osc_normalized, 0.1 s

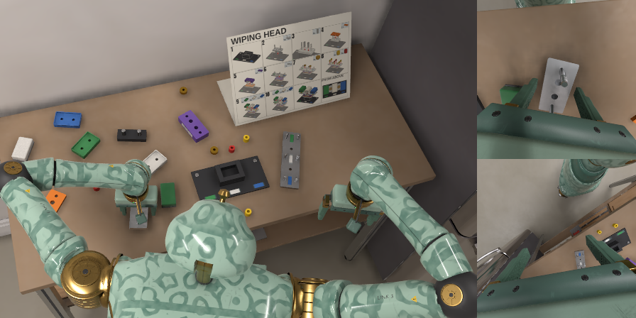R 300 -323 307, 0 0 -100, 0 100 0, 110. L 375 209 32, 0 0 -100, -11 99 0, 72. Base. Camera -275 2 1506, 50 -4 -86, 8 -99 9

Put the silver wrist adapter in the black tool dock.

[0.000, 0.000, 0.000, 0.000, 0.000, 0.000, -1.00, 0.000, 0.000, 0.000, 0.000, 0.000, 0.000, 0.42, 0.000, 0.000, 0.000]
